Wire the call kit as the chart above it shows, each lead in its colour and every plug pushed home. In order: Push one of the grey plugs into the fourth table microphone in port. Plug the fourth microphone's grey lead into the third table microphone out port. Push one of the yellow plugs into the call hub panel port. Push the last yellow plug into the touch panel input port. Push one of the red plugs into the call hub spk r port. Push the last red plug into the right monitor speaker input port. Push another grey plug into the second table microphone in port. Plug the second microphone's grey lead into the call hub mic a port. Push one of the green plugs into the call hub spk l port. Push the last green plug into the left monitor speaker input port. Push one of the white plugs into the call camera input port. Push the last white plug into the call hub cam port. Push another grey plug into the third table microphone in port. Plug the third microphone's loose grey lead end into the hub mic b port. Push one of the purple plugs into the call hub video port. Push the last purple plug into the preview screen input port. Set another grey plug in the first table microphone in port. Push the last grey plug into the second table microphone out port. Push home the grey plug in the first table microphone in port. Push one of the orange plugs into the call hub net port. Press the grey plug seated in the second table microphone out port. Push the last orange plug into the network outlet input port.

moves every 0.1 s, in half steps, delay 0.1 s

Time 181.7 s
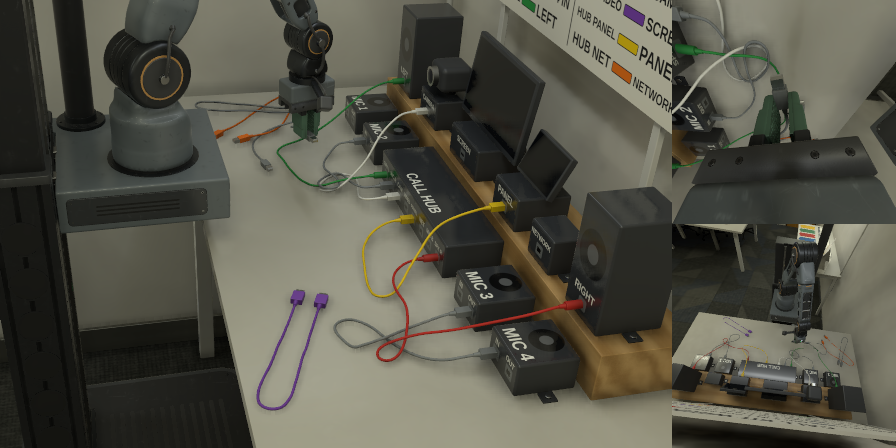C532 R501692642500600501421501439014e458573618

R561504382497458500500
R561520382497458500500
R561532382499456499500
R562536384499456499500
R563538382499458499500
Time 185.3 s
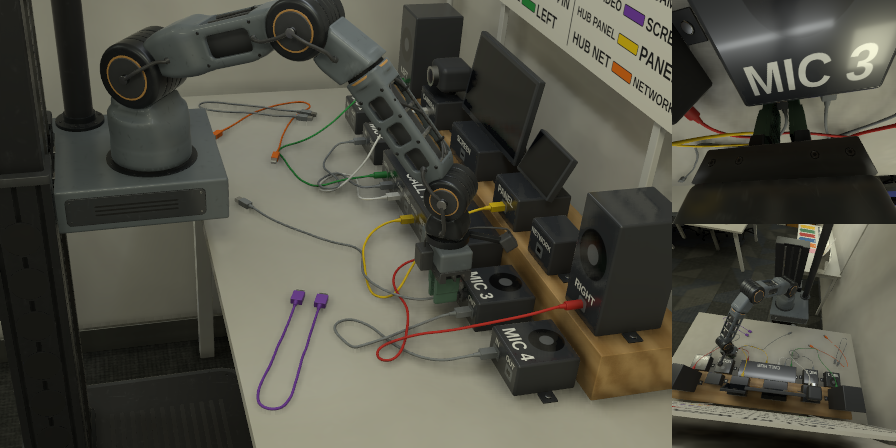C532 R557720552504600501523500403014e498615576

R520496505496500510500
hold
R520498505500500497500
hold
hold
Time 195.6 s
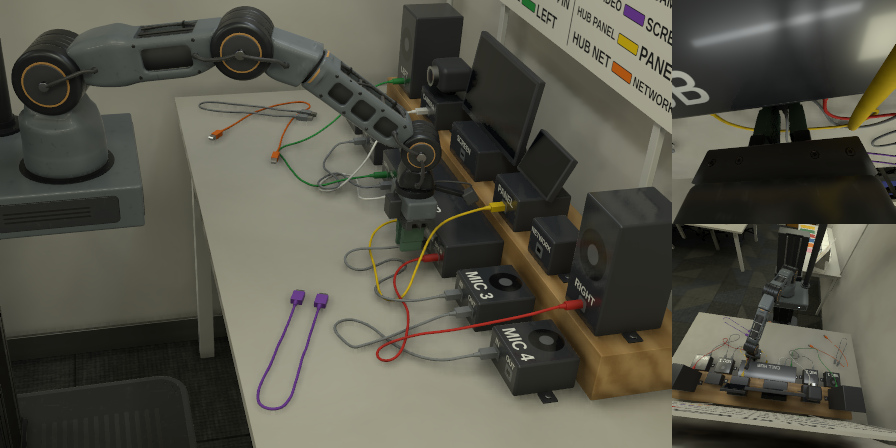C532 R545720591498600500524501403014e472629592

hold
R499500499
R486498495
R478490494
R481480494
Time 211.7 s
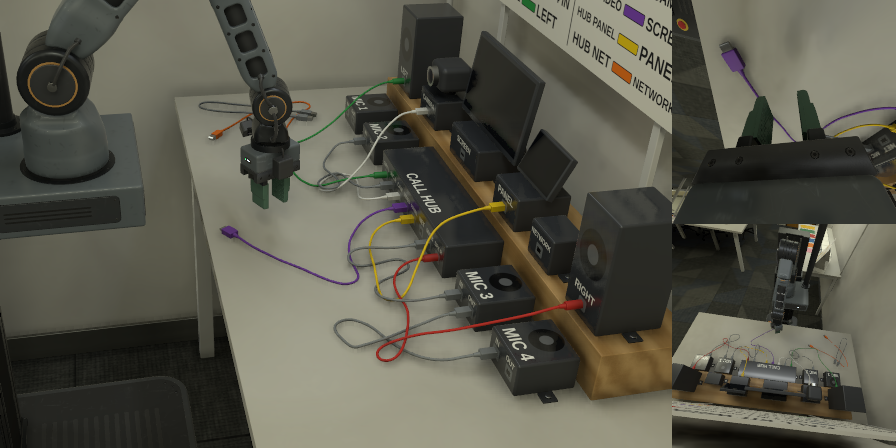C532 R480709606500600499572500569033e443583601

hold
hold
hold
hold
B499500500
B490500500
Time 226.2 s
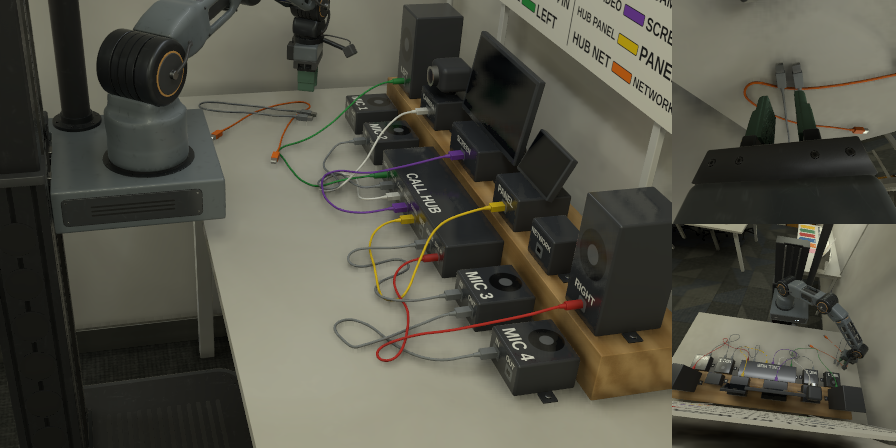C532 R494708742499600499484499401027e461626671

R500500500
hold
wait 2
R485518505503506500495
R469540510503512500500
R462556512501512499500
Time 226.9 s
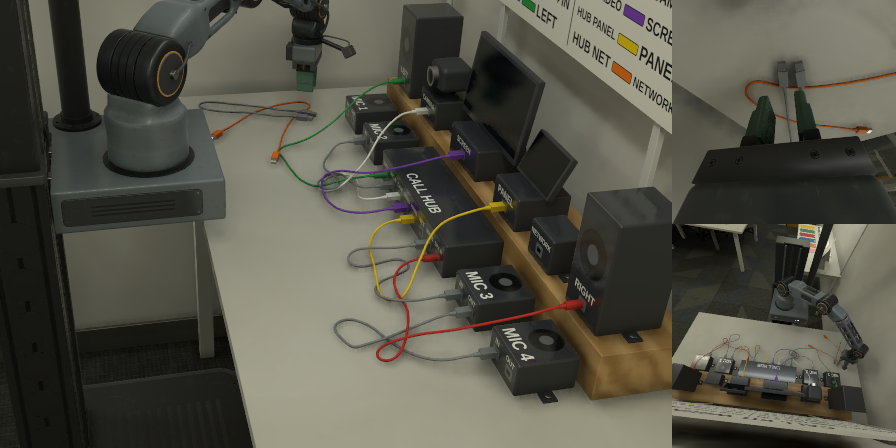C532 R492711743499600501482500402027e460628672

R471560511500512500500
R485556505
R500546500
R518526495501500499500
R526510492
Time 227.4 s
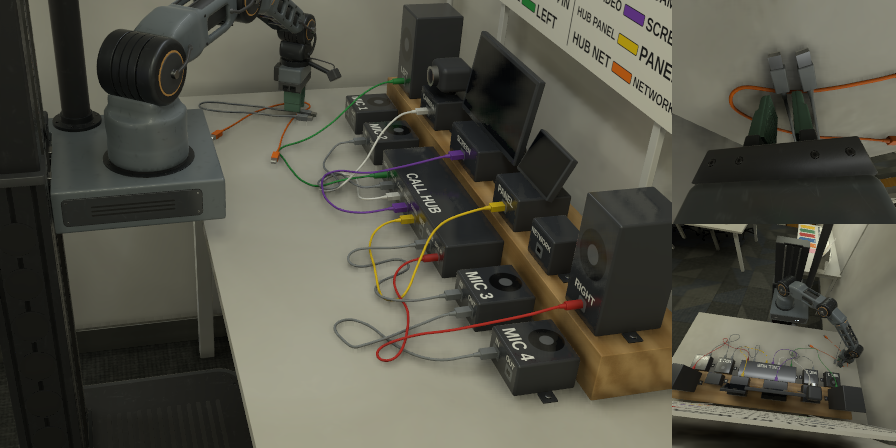C532 R487724744499600500475500403022e459637674

R521500495
hold
hold
R500500500500500500478
hold
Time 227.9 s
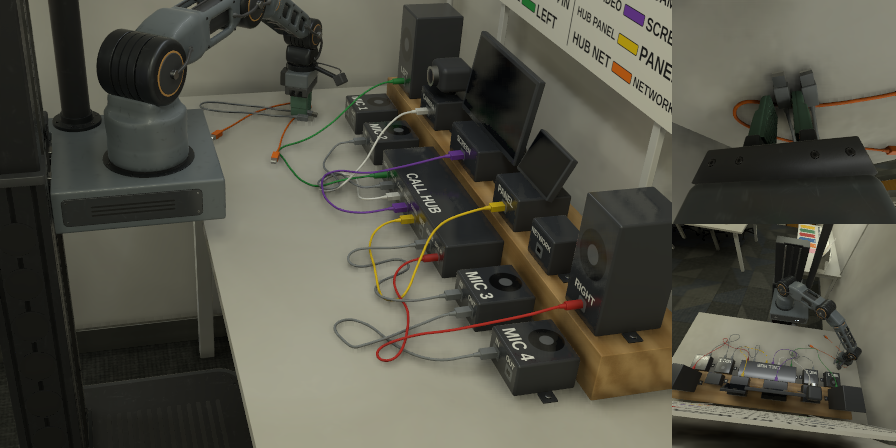C532 R491725743500600501475501403022e461637674

hold
hold
hold
hold
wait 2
R500478500
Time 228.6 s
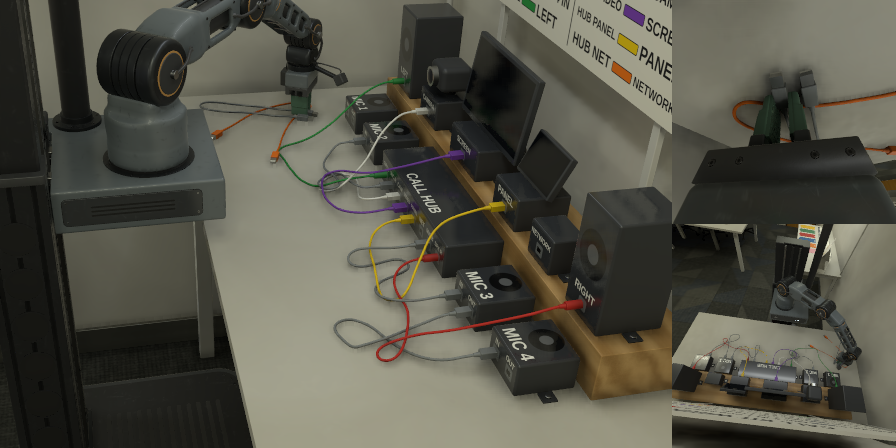C532 R491725743499600501475501403014e461637674

R500458500
R503440497499498499500
R505444491497492497500
R515466481498480493500
R525494466498466485500
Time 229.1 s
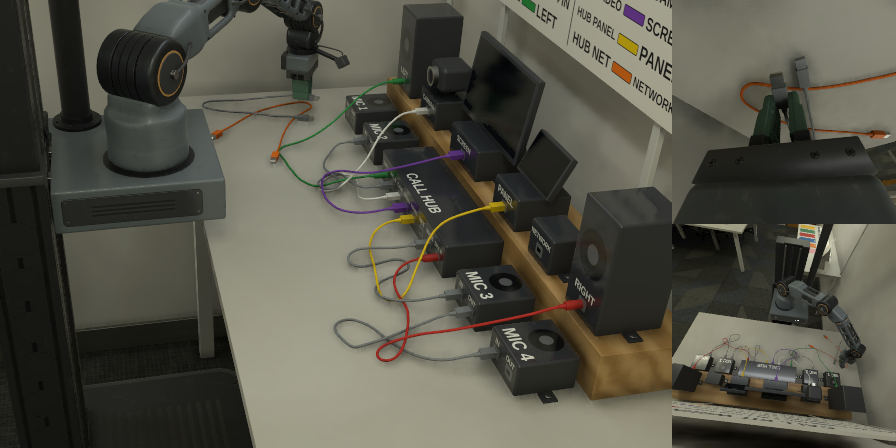C532 R492713742502600500482500402014e460627672

R536514454499452477500
R539520451500444476500
R532520459502452480500
R523514472501468487500
R512506487500484492500
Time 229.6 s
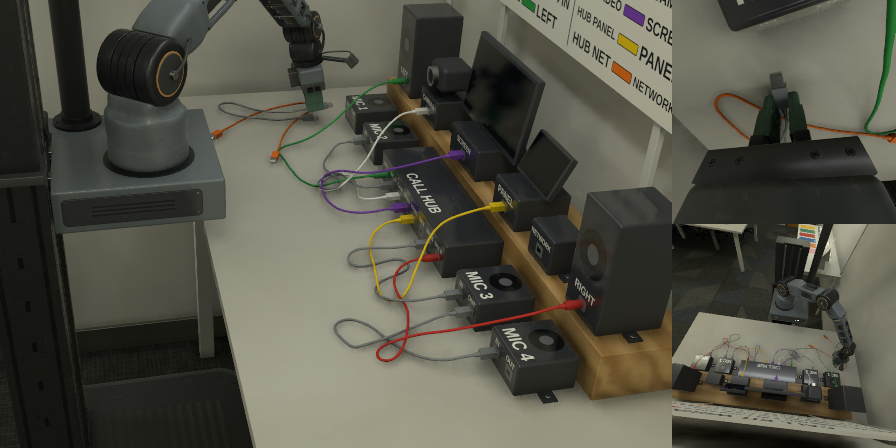C532 R501718731519598505522501402014e462618668

hold
hold
R500500500
R503502500
R514516502
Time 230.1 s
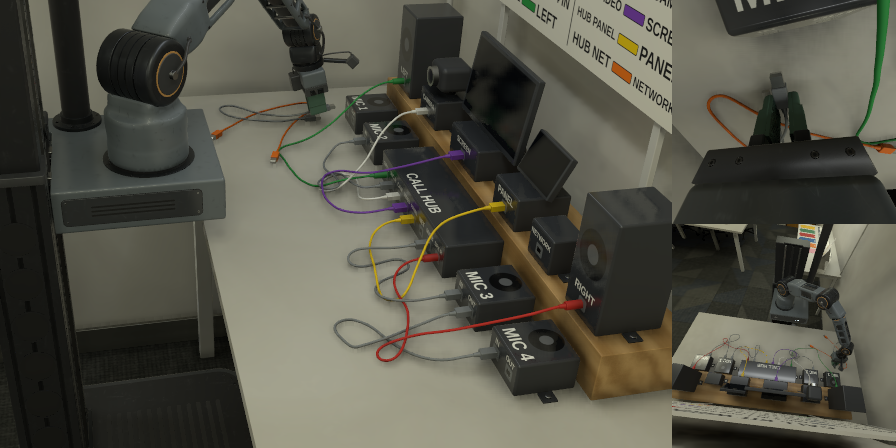C532 R502718731521598505524500403014e462617668

R526528504
R530524506
R526510507
R522500506
R519500503
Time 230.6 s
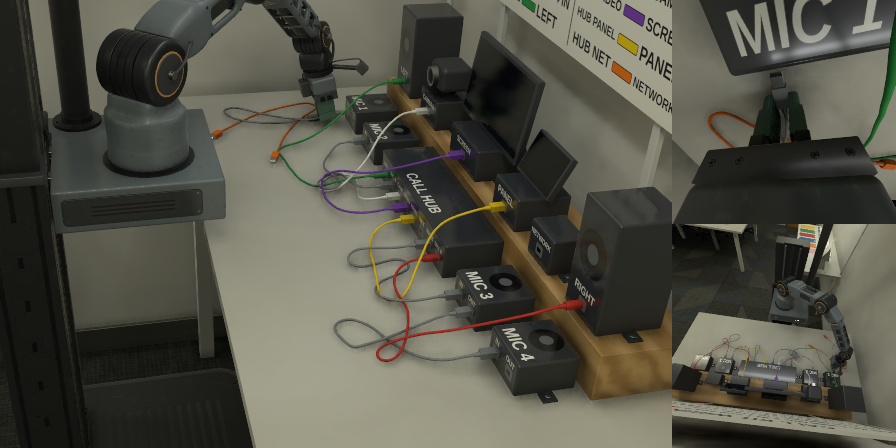C532 R508722732520598505524500403014e465625669

R511500502
hold
hold
R507502501501500499500
R516504503501500496500
R520506505501500493500
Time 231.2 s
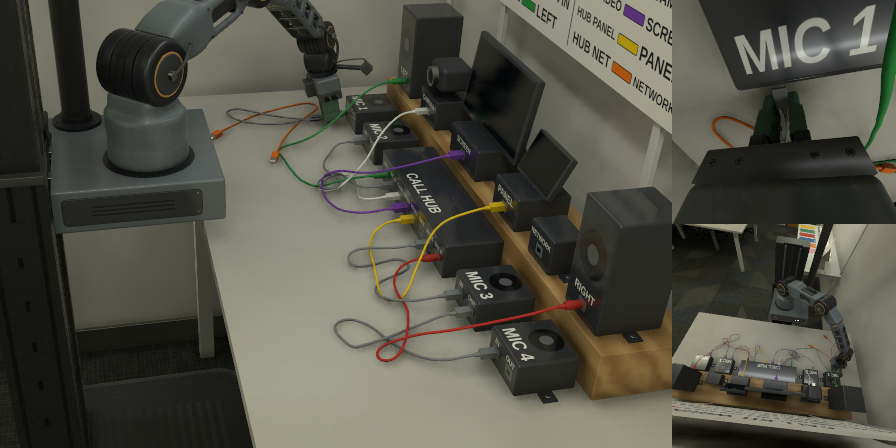C532 R509722733522597505524500403014e466626669

R524506506
R527502506500500506500
R527498506498500517500
R527500506499500513500
hold
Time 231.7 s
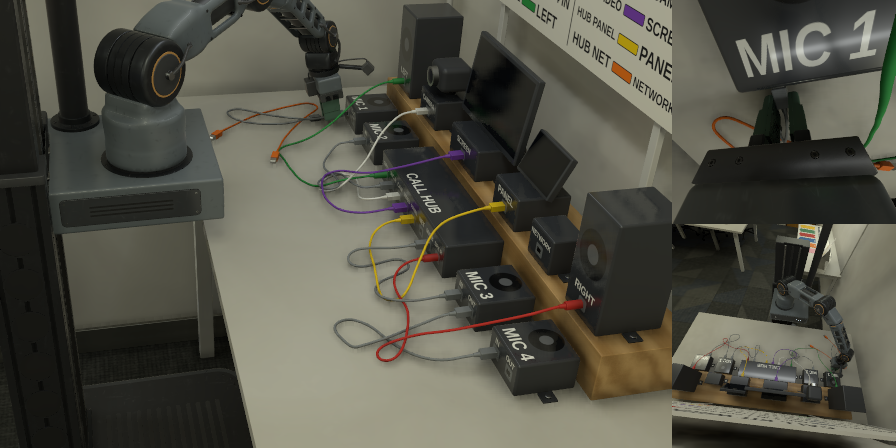C532 R510722733515599504524500403014e467629669

R521502503
hold
R521502503
R519502503503500494500
R510504501502500489500
R503504500504500487511
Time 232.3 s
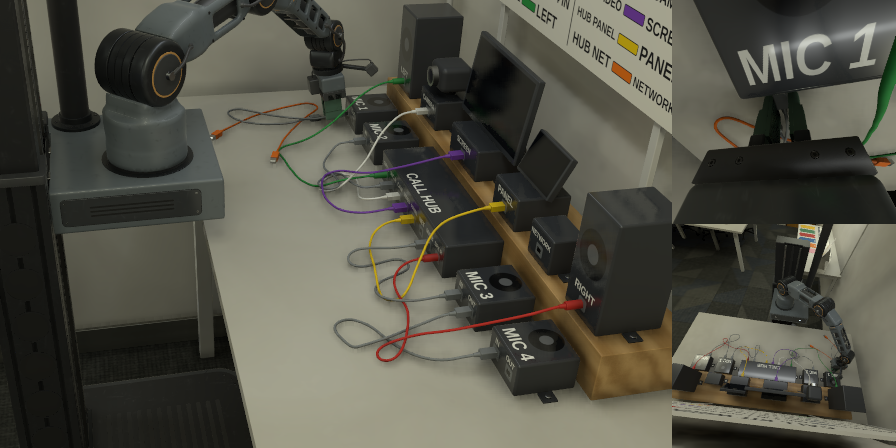C532 R510722733514599504524500403014e467628669

R501502499504500490500
hold
R500502500
R497500503
R497500503
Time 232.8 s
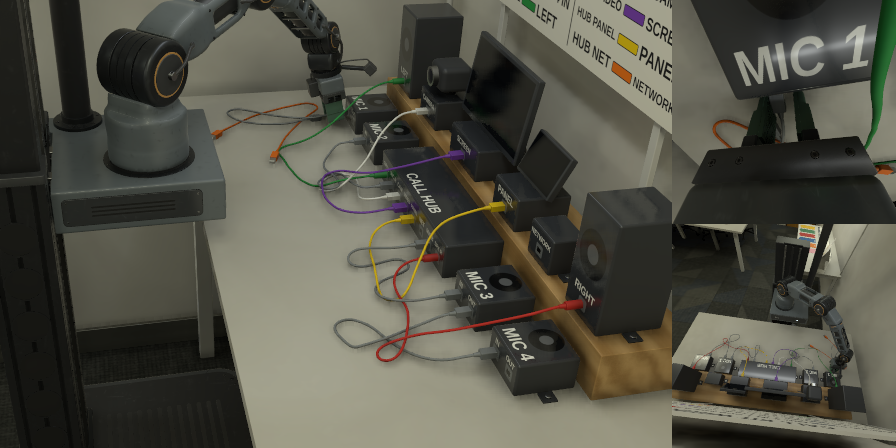C532 R511722733520598505524501403025e466626669

R499490501
R499472499
R494452497
R483436495499498501500
R472440501498492509503
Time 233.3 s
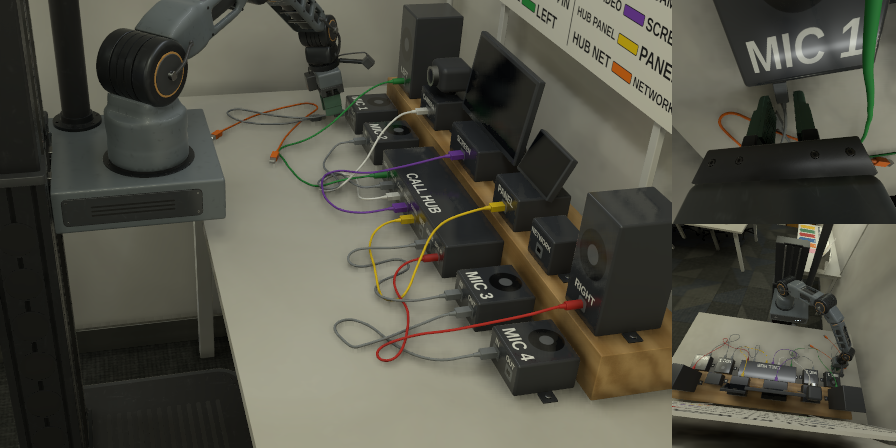C532 R509715733520598505524501403025e464619667

R465462509493480520500
R465486514490472526500
R471500514490474526500
R479502511494482519500
R490502505
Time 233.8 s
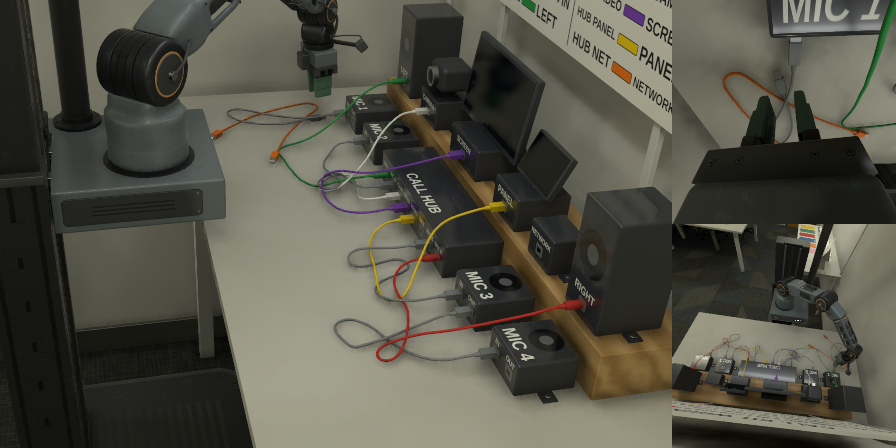C532 R500708736501600501542500409028e464621668

hold
R499500499500500500500
hold
hold
hold
R513516506500498500493
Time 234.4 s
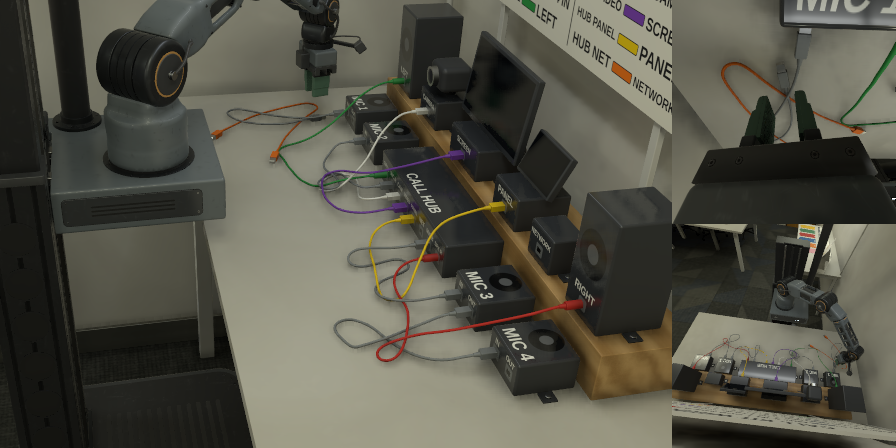C532 R500708736500600500543500410028e464622668

R526534513497496500500
R533550517497494500500
R532554518500494500500
R519552512501496499500
R503544503
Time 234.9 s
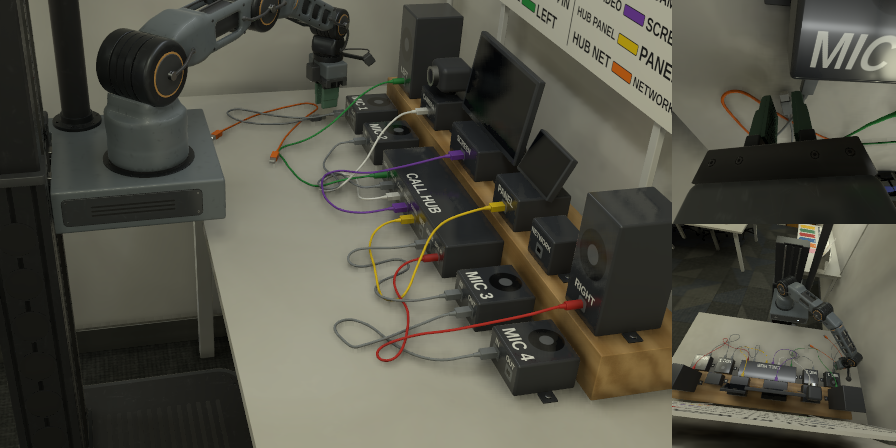C532 R507721739500600499547499412021e468641670

R487530494
R475518486
R468512482
R466506480
R468502482
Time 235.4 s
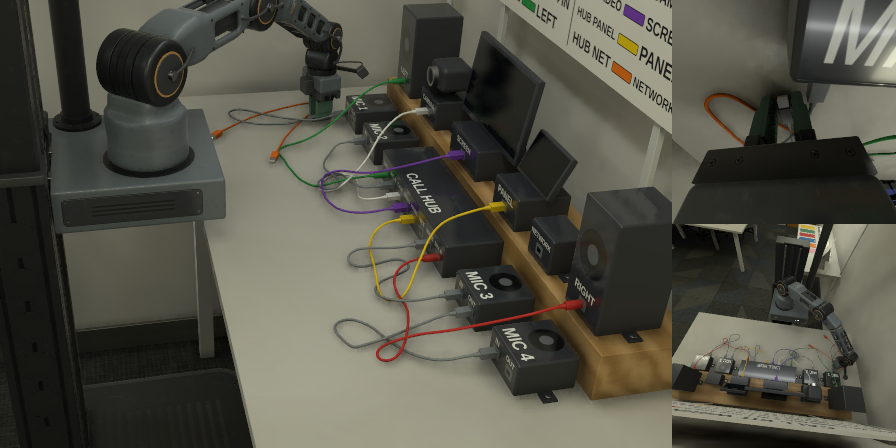C532 R500725736500600499547499412021e466635671

R471498484
R481498491
hold
hold
R500500500500500500479
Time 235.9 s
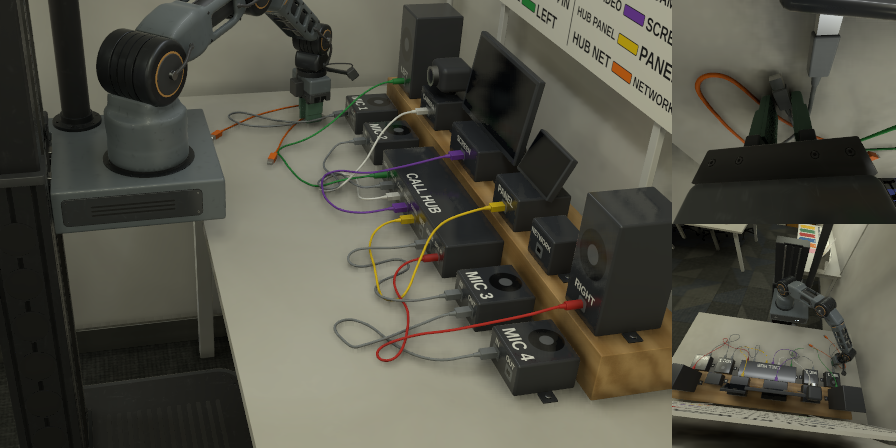C532 R497725734500600499547499412021e464630671

hold
hold
hold
hold
hold
R507480504
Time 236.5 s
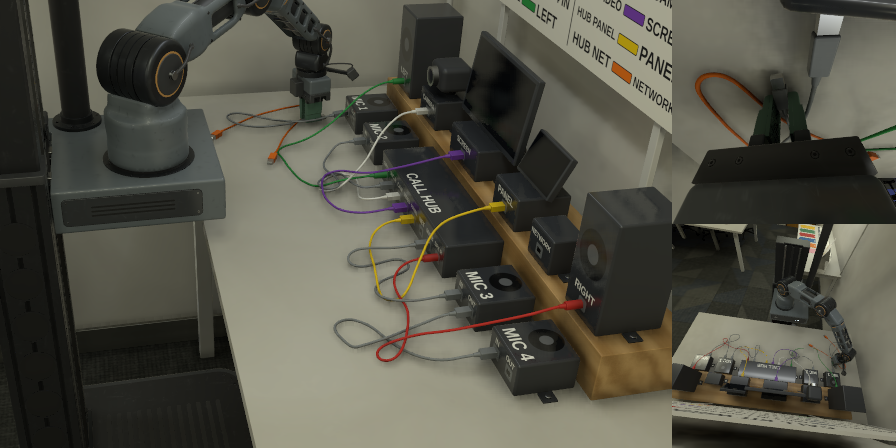C532 R497725734500600500547499412014e464630671

R517458508503500497500
R541438521508500485500
R560434530513500477500
R565432532513506477500
R558438523508518483500
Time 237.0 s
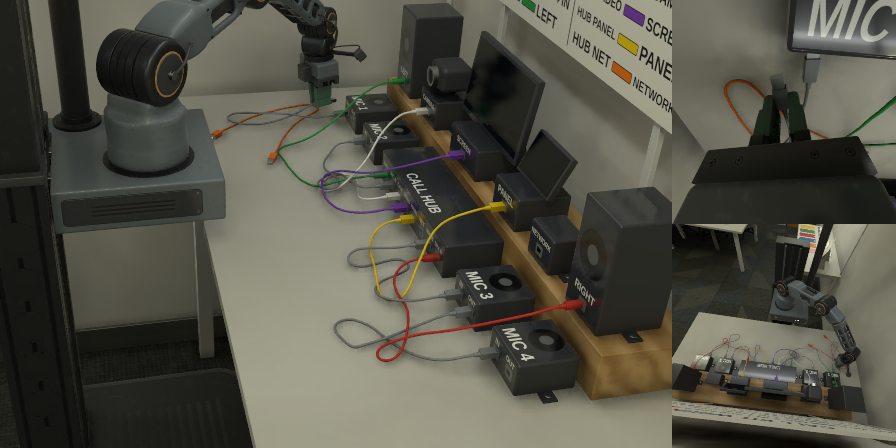C532 R508710740513599507546500411014e465625669

R537448504500540500500
R518458486495556517500
R507470466494556524500
R503478449497544521500
R503490425499522513500
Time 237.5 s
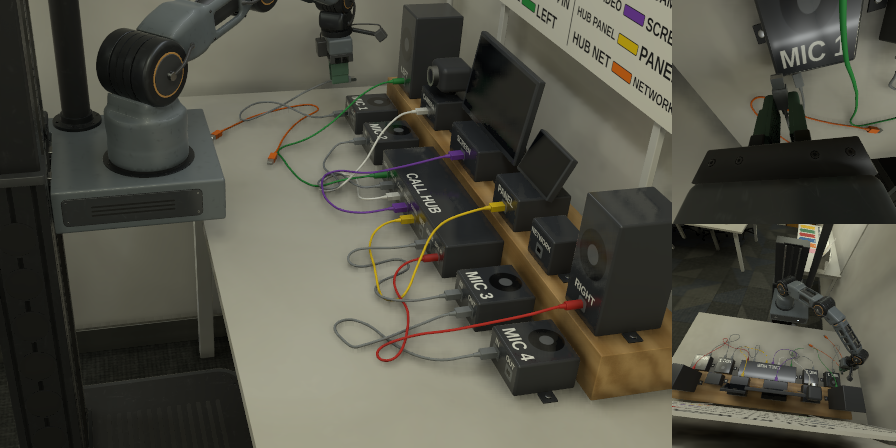C532 R513700735503600500506500400014e469624666

R505500402499500504500
R504506382499488499500
R505508375498484496500
R505518375500484494500
R504532379500484494500
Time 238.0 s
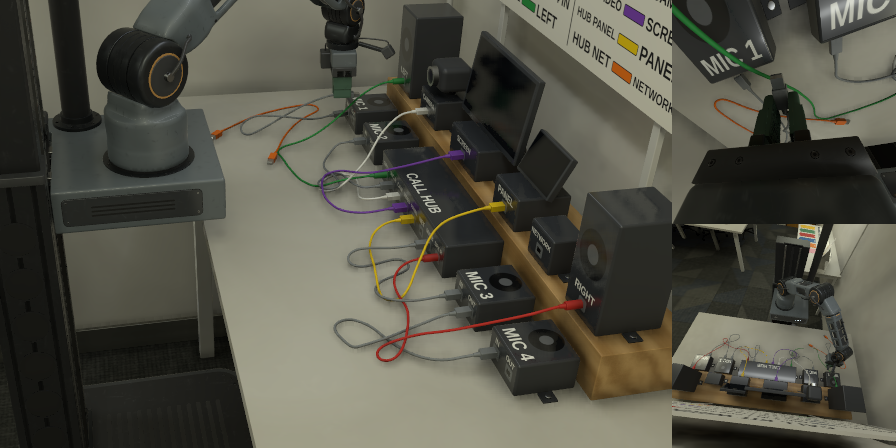C532 R515701709504600501512500401014e470601653

R504548388500484497500
R503558401500486497500
R502556426500490497500
R500544452499494499500
R500524476
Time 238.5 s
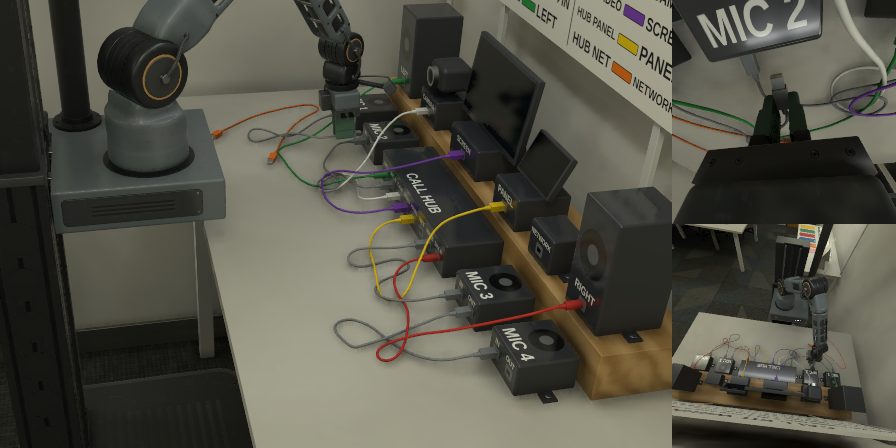C532 R516714684507600502523500403014e475599646

hold
hold
hold
R511516502
R524530506501500499500
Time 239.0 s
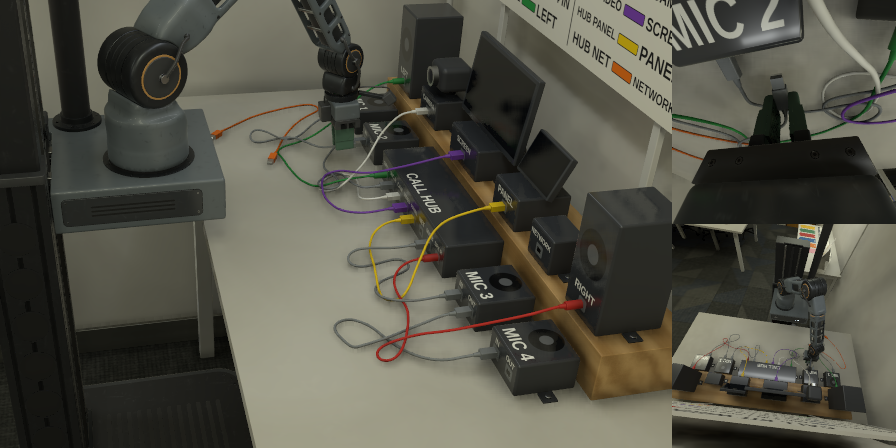C532 R517718682507600501524499403014e476600646

R529526507
R526510507
R523500505
R519500503
R511500502
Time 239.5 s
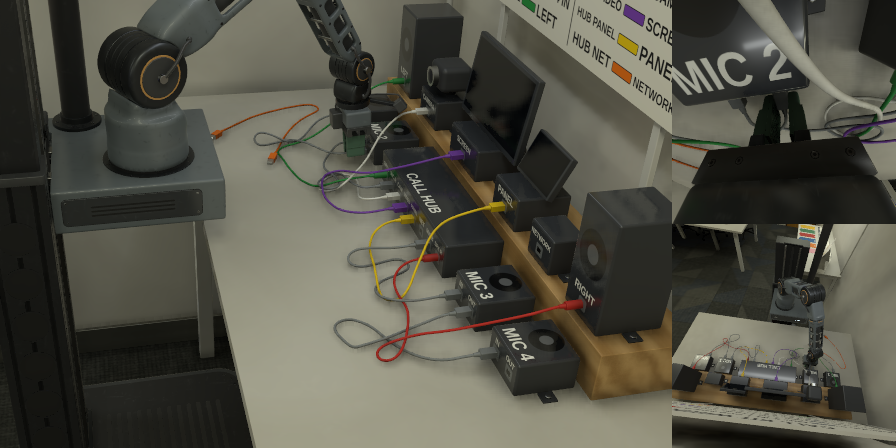C532 R523721684508600502524500403014e479605647

hold
hold
hold
R510500504503500497500
R517502505503500494500
R522504506502500491500
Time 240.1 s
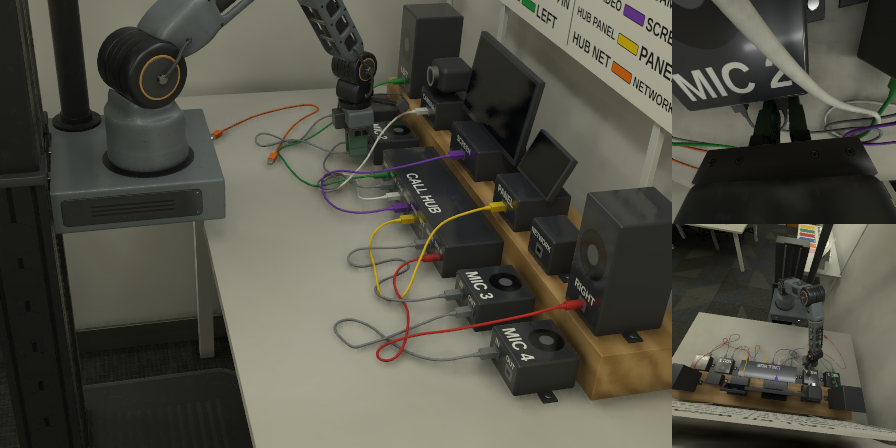C532 R524721684509600502524500403014e480606647

R524504506
R526500507499500504500
R526496507496500513500
R522496506498500511500
hold
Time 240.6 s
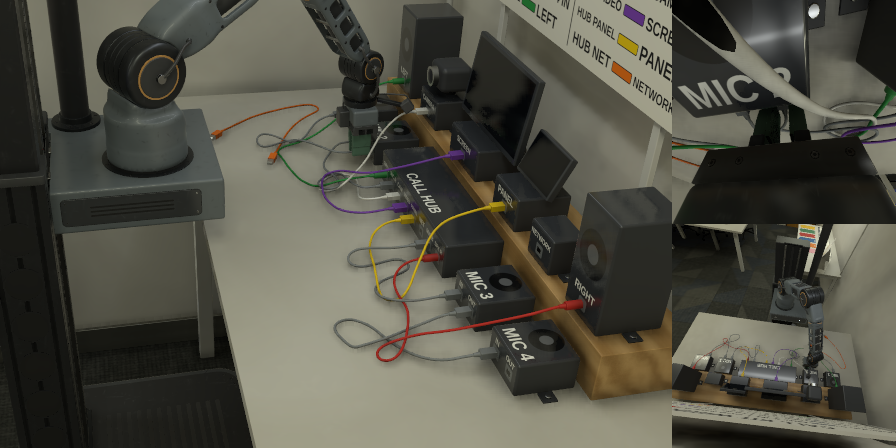C532 R525720684501600500524500403014e481608647

hold
hold
R510502501502500491500
R501502501504500487511
R500502500504500490500
R500500500
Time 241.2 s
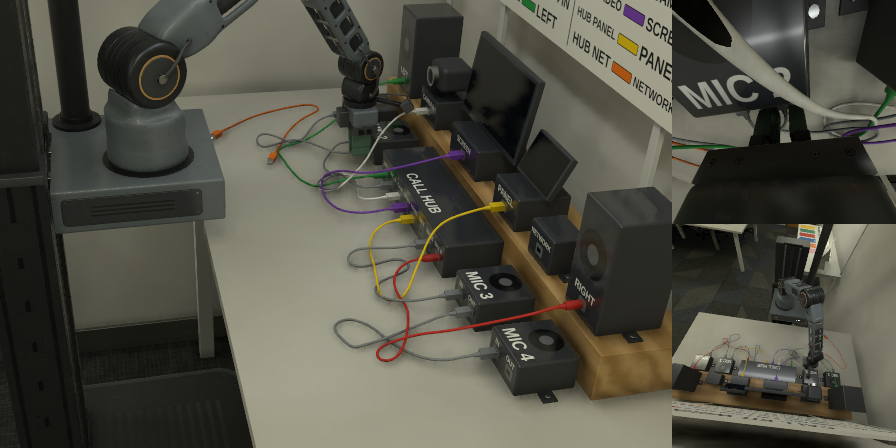C532 R525721684506600502524500403018e481607647

hold
R497496500
R496482502
R489464501
R467454500
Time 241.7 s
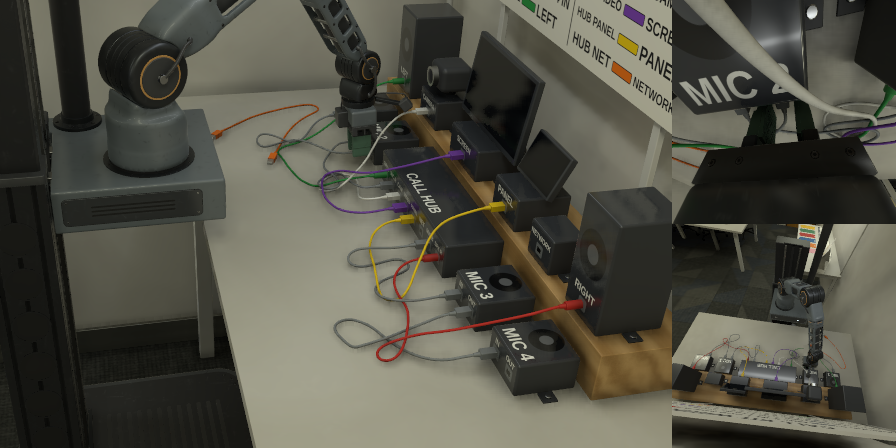C532 R524717684507600502523500403025e479603646

R448452501500500500503
R449460500
R460472499
R479486500500500500500
hold
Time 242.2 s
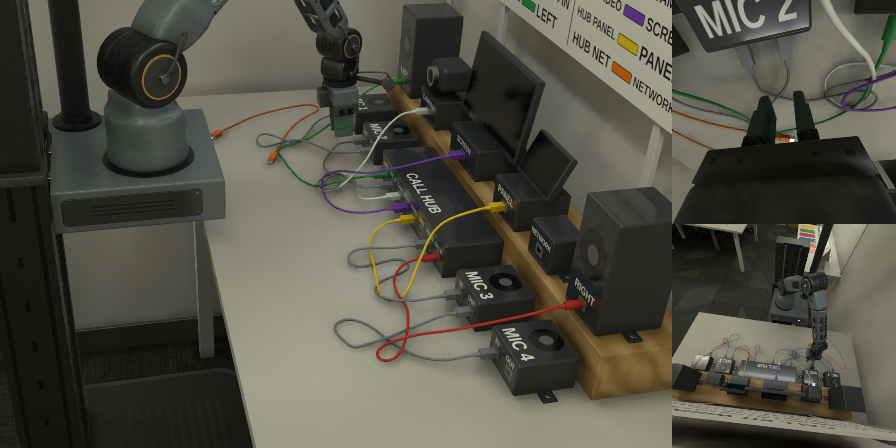C532 R513708684508600502524500403028e471594644

hold
hold
hold
hold
R497490521499500501512
R495480547
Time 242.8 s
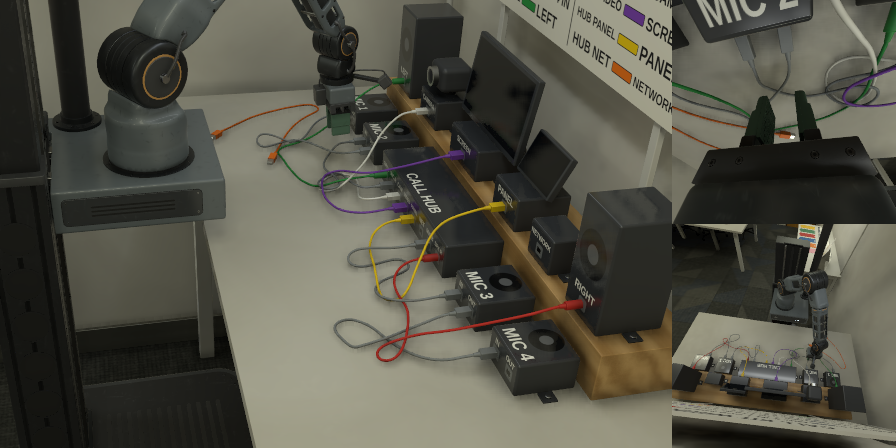C532 R513707686507600502524500403028e471594645

R493472580499500501500
R490472601499500504500
R488482618499500507500
R486496622499500507500
R488512621
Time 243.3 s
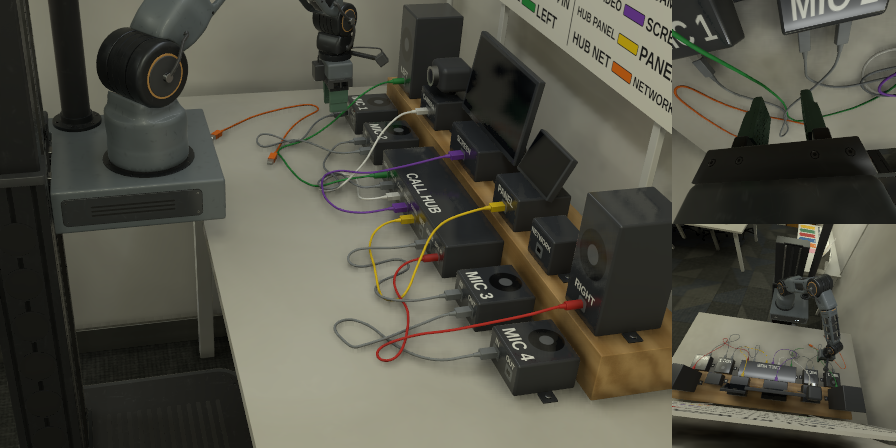C532 R510702712503600500524500403040e468604656

R487524613499500504500
R489526587
R495522560500500503500
R499512528
R500506508
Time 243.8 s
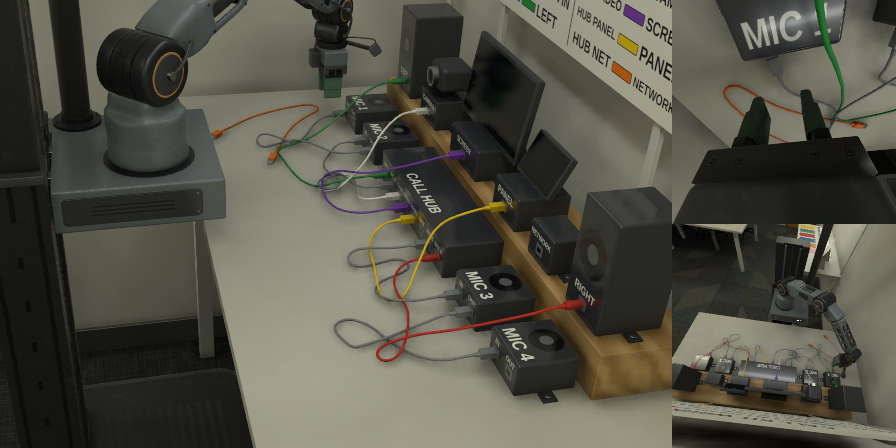C532 R507707732500600499524499403040e468622666

hold
hold
R506520500504494496488
R510542498505490491500
R511554497504490490500
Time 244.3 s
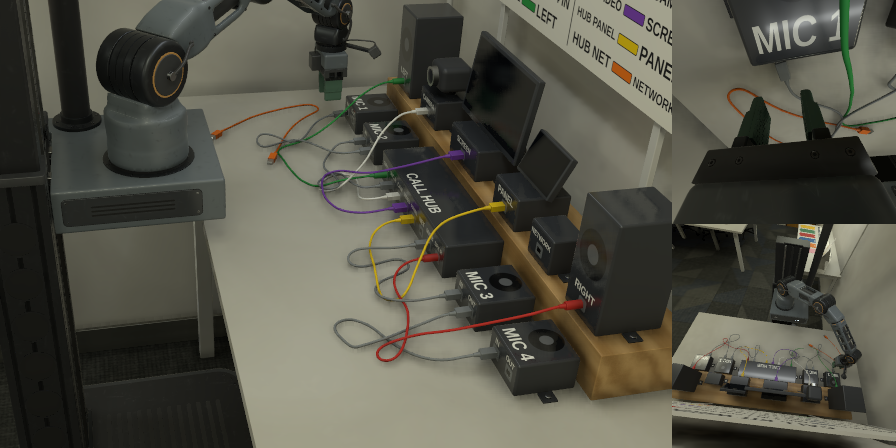C532 R509713732504600502528501404036e468624667

R508552500502490491500
R506546500503494494500
R503536500
R501520499
hold
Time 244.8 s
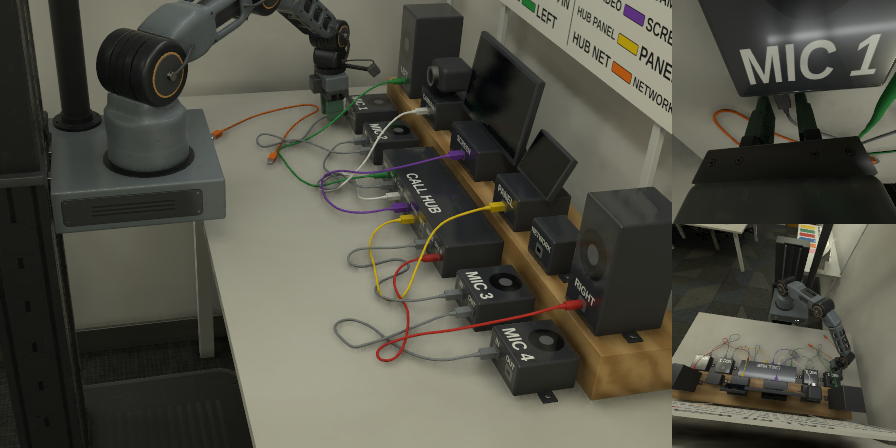C532 R510722732507600503531501405028e469629668

hold
R500498500500500500472
hold
hold
hold
hold
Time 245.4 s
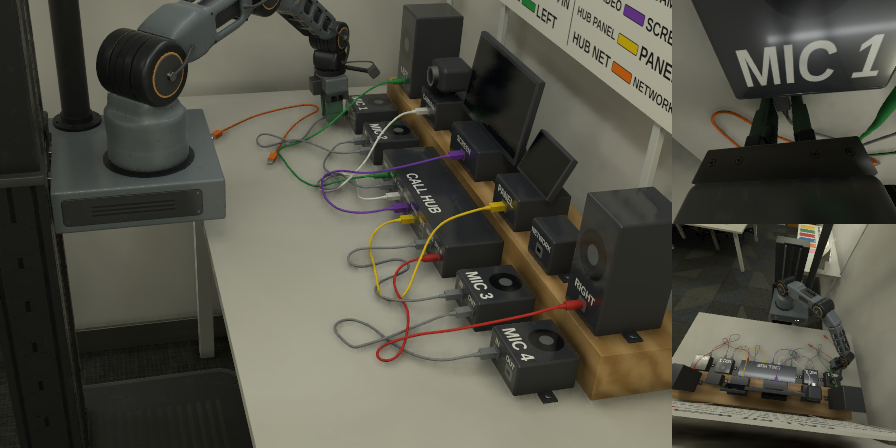C532 R510722732507600503531501405015e469629668

hold
hold
hold
R499498501497504503500
R499496504496508507500
R499496504498510509500
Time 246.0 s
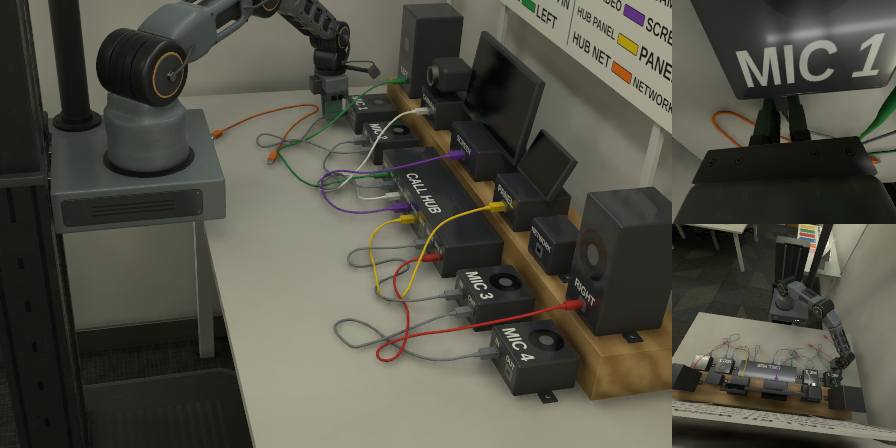C532 R509721732505600501529500404014e469631668

R502496504500508508500
R504496504500506506500
R510498504499504504500
hold
hold
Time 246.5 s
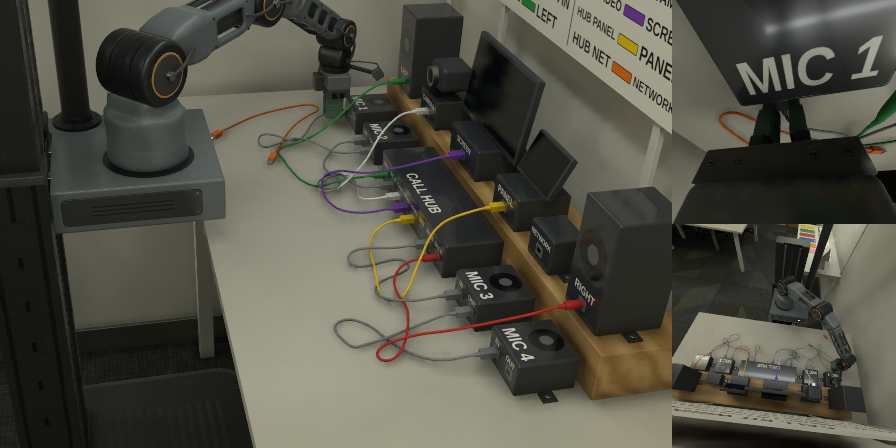C532 R510721733499600500524500403014e470635668

R504500501
hold
R506500503
R510500504501500496500
R517502505502498491500
R522502506502498491500
R523502507
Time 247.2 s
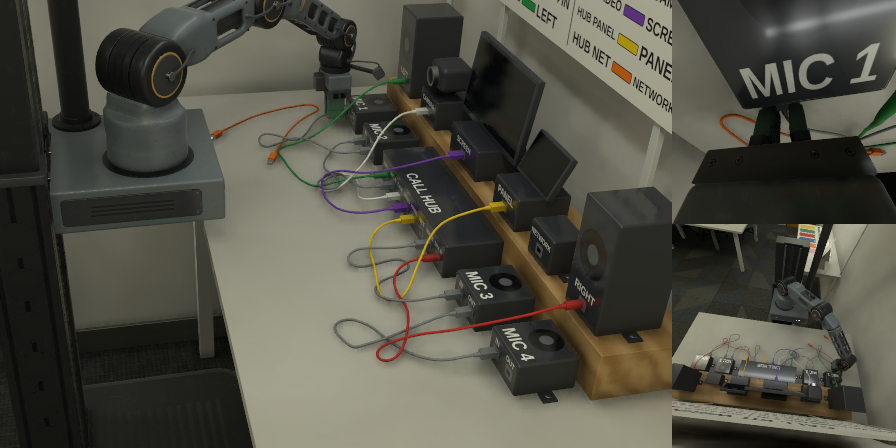C532 R512721733502600500524500403014e470635668

R520498507500500506500
R519494506498500514500
R519494506499498510500
R520496505
R520496505504500498500
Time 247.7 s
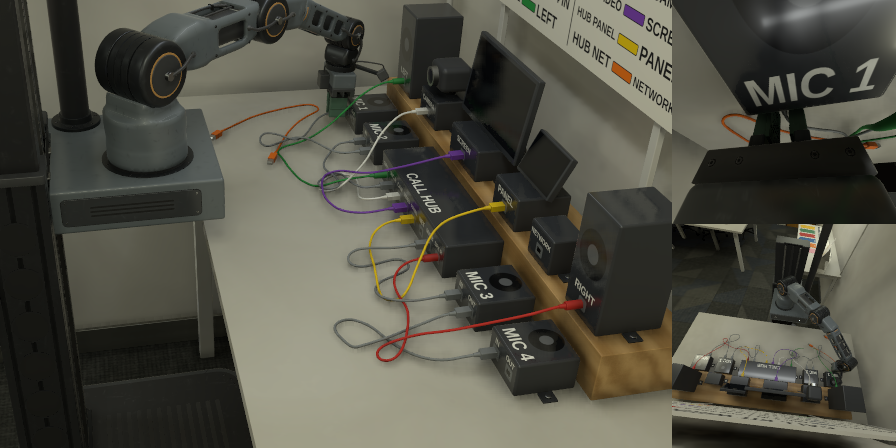C532 R511721733494600498524499403014e472642668

hold
hold
R513500504504500490500
R504502501505500486511
R501500499
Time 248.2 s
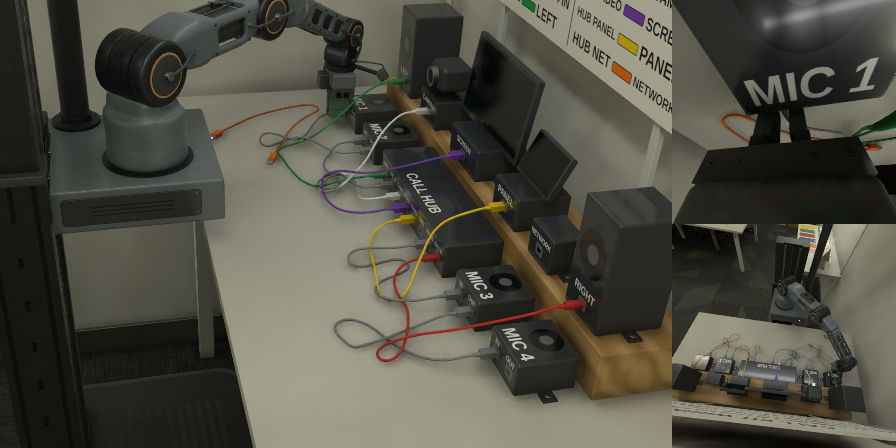C532 R512721733498600500524500403014e471638668

R501498499
hold
R500500500
R497502503
R496498502
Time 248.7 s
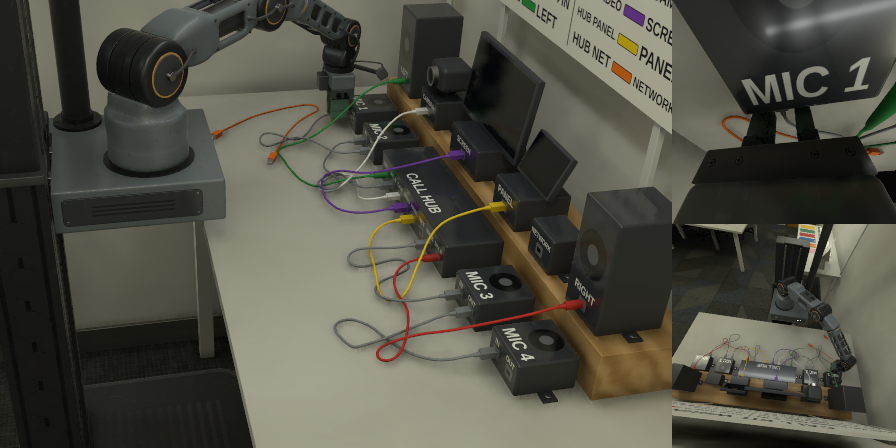C532 R512721733499600500524500403025e471636668

R496482499
R493464496
R474450487500498500503
R455448478
R454456477500500500500
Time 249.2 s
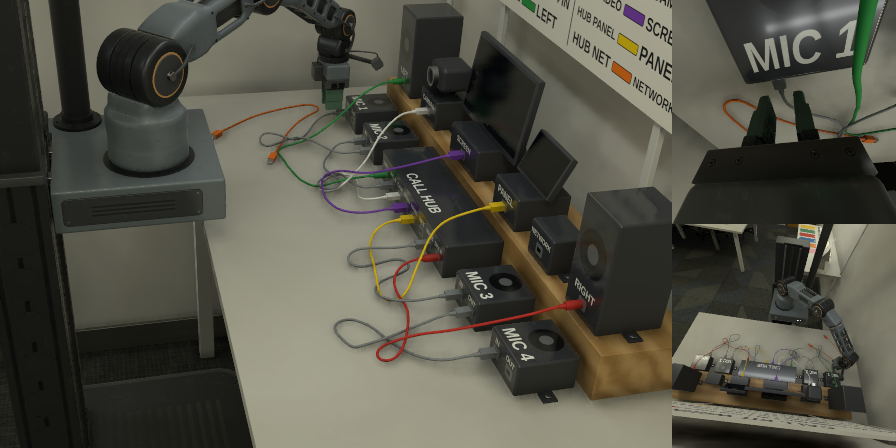C532 R506712731500600500525501403025e468623667

R464470481
R481484491
hold
R500500500
hold
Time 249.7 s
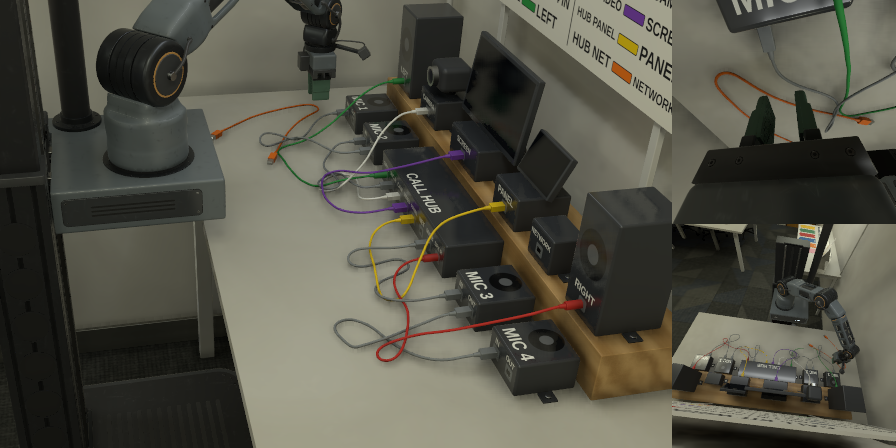C532 R501708729500600500524500403028e465615665

hold
hold
R495500490500514500500
R489500476500532500500
R481498458500554500500
R472500445500570500500
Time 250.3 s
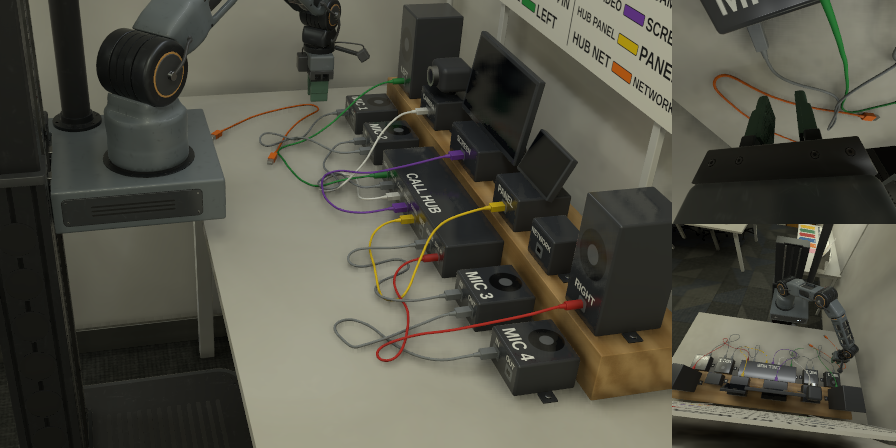C532 R499708724500600500503500400028e464611663

R467500435500582500500
R465500431500590500500
R467500429500594500500
R465502431500592500500
R465502431500592500500
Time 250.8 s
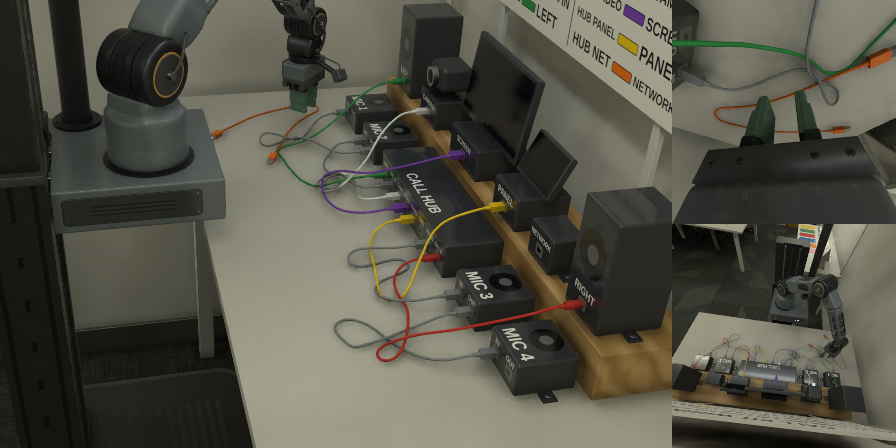C532 R490708706500600501431501428028e461597656

R465500428500592500500
R465500428500594500500
R465500431499592501500
R467502435499588501500
R472500442500578500500
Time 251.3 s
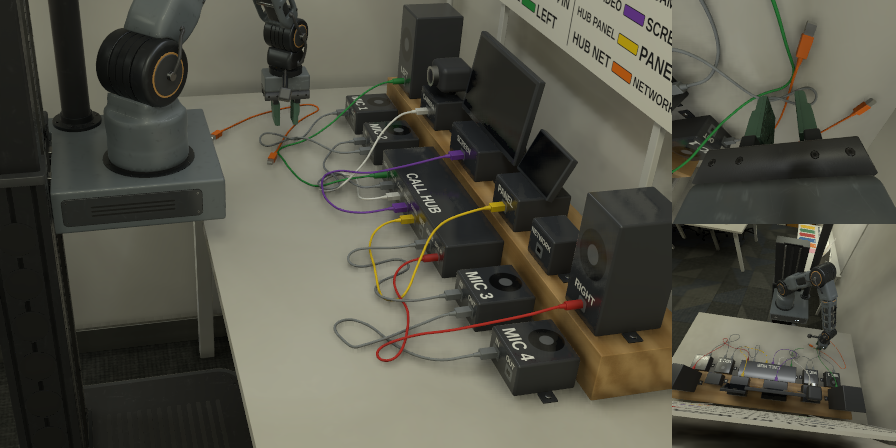C532 R482708690500600501400500495028e457588648

R479500454500560500500
R486500471500540500500
R492502485500520500500
hold
hold
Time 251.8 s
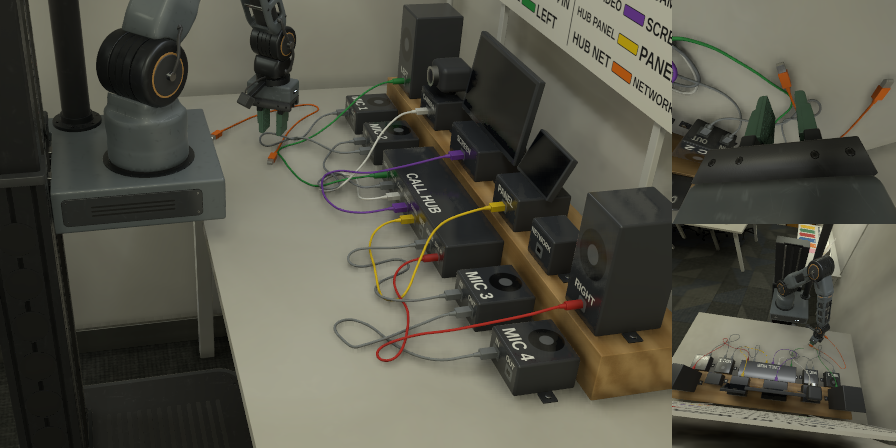C532 R478709681500600501406500534028e456585645

hold
R503516511499494501497
R505536521499488501500
R505556524499486501500
R505564521500488500500
